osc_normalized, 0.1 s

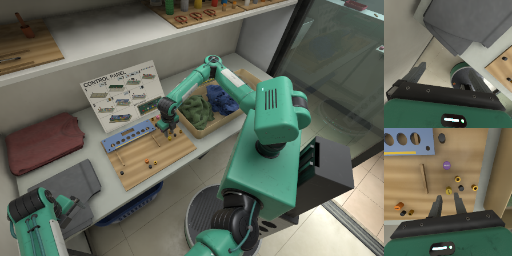R 497 -112 923, -1 0 -100, -35 -94 1, 30. L 584 444 1020, 1 0 -100, 0 -100 0, 110. Base. Camera 180 417 1752, 20 -59 -78, -91 -40 6

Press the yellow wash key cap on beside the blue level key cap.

[-0.003, 0.003, -0.033, 0.000, 0.003, 0.015, 0.45, 0.000, 0.000, 0.000, 0.000, 0.000, 0.000, -1.00, 0.000, 0.000, 0.000]
